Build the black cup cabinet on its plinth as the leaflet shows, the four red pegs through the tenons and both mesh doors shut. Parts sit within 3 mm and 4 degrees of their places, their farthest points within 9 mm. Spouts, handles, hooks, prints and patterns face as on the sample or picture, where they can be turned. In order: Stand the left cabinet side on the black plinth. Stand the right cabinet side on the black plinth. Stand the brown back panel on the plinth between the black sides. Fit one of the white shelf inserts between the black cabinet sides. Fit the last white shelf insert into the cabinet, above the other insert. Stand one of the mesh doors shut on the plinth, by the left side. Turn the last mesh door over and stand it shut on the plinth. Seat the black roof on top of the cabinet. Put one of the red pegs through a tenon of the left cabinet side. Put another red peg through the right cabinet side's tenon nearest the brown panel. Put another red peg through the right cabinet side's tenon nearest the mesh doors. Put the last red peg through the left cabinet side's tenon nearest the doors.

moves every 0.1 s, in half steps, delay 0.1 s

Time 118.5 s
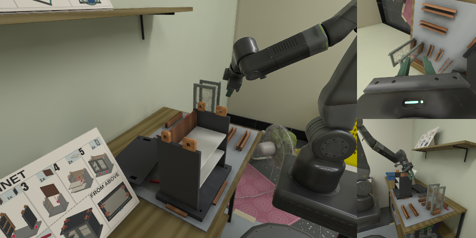C528 R553583467496583556474553419034e625490397

R455490587467518500500
R456490585466518502500
R460490583468518503500
R460490581468516503500
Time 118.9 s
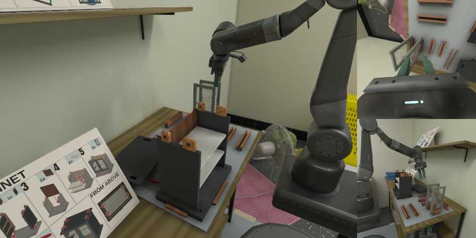C528 R542579489501595530461528412034e601494413

R464496574468516503500
R469502563470516504500
R478510543476514504500
R488516525483510503500
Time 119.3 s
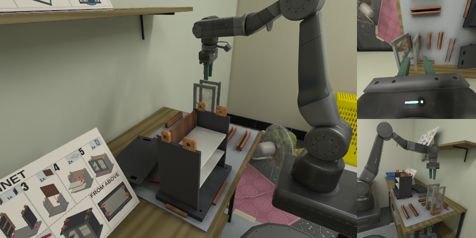C528 R534579505501600506449505414034e588502431

R496510509
hold
R500498496500500500500
hold
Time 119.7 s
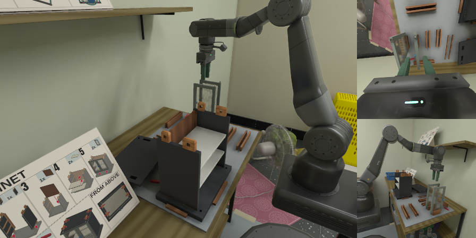C528 R533581507500600500447500415034e586503433

hold
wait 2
R502498496
R503498495
hold
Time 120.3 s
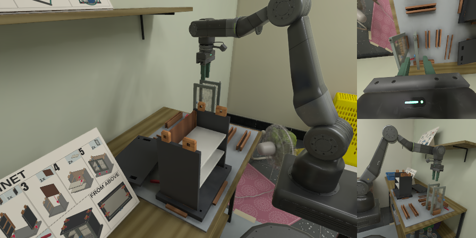C528 R533582507500600500447500415034e586503433

hold
R499514497500498500500
R499532497
R501548498502498501500
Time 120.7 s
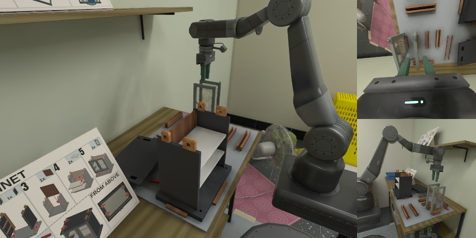C528 R533585506500600500448500415034e585504434

R501554498
R501546498
R501534498
R501518498
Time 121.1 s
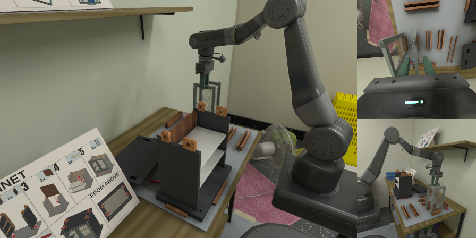C528 R533596507500600501448500415034e584505435

hold
hold
R503498497500500500466
hold
R501498498
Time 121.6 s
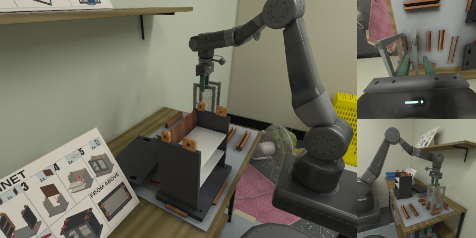C528 R533596506500600500448500415034e583505435

hold
hold
hold
hold
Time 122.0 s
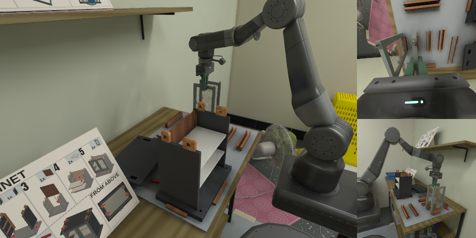C528 R533596506500600500448500415009e583505435

hold
R501474498
R501446498
R502430496
R503428493500502500500
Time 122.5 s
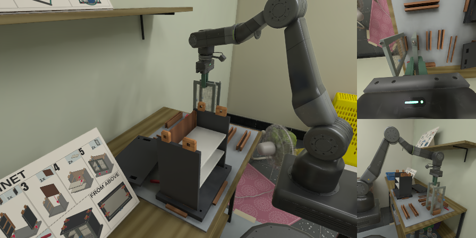C528 R533589506500600500448500415009e585504434

R509446467501514498500
R517470435501526498500
R523486412500532500500
R527496400500534500500
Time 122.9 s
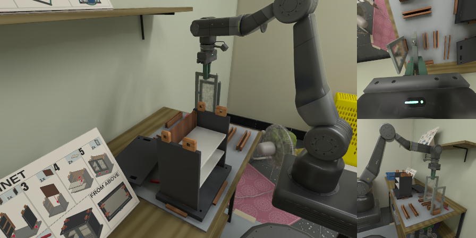C528 R535580499501600501439501420009e590500427

R528500396501532498500
R527502398499530497500
R526502397498532499500
R527502398500532500500
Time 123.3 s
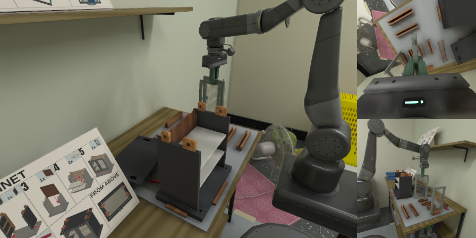C528 R541580474502600501420502440009e604492410

R527502398501530498500
R527502398499530497500
R527504398498532499500
R527504398500532500500
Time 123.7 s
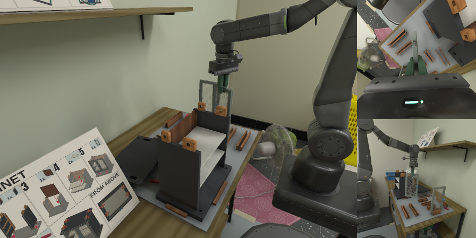C528 R547581451503600501408503461009e618490400

R526502397500532500500
R525502399498532499500
R521504397498530499500
R515504397498530499500
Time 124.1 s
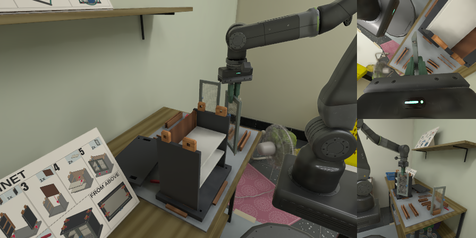C528 R553582429503600500401503485009e632490396

R501502397500532500500
R485502398500534500500
R472504399498534499500
R462506401499532502500
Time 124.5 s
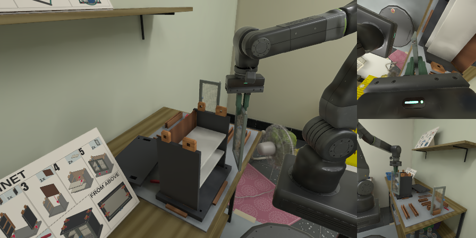C528 R552583406504600501401504510009e635491399

R452508405499532502500
R445508409498532504500
R440508411498532504500
R439510417500530504500
